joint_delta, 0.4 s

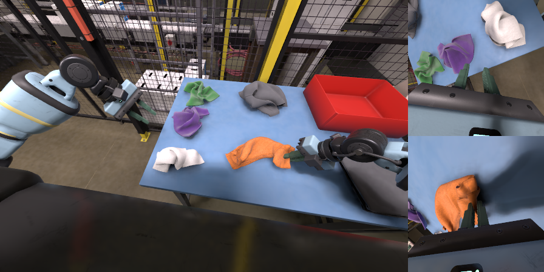R joints 114 69 -111 113 -91 43 -110, 471 -281 20, 22 40 -89, -43 -78 -45, 8. L joints 75 59 -39 111 91 -82 -90, 496 259 142, 16 -49 -86, -71 55 -44, 31. Torso joints 406. Base. Head 8 54. Camera 185 11 501, 57 9 -81, 15 -99 0

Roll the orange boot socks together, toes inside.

R534457501498480597564499 E499500
